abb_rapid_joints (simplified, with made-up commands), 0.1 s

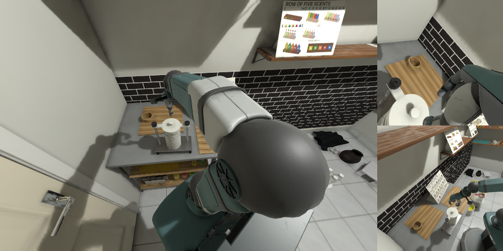R joints 18 -18 128 34 1, 434 -106 1171, -1 2 -100, 94 -33 -2, 28, tips 15 17 124, 15 77 125, 6 44 74. Torso joints 649. Base. Head -39 49. Camera 0 123 1598, 51 -42 -75, -63 -77 0
MoveAbsJ [18.2,-17.8,127.8,33.9,1.3], v10, fine, tool0;
g_MoveTo 28.4;
Set_thumb [15.0,16.8,124.4];
Set_index [15.2,76.9,125.5];
Set_middle [6.1,43.6,74.1];
Set_torso [648.9];
Set_base [0.0,0.0,0.0];
Set_head [-39.4,48.7];

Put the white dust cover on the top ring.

Stop;
